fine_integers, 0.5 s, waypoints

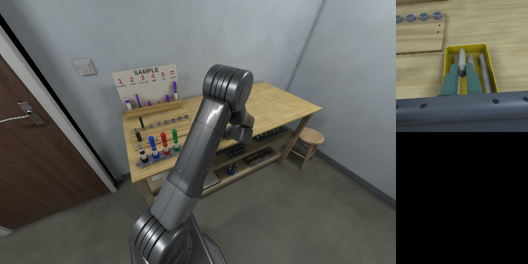R 460 -471 903, 88 0 -47, 0 -100 0, 12. Base. Camera -94 -42 1471, 68 -35 -65, -46 -89 0
45987,-47078,90282,26956,27,16134,1249,0,0,0

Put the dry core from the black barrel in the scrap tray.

46256,-46992,88882,27015,-6,16067,1099,-1,6,0
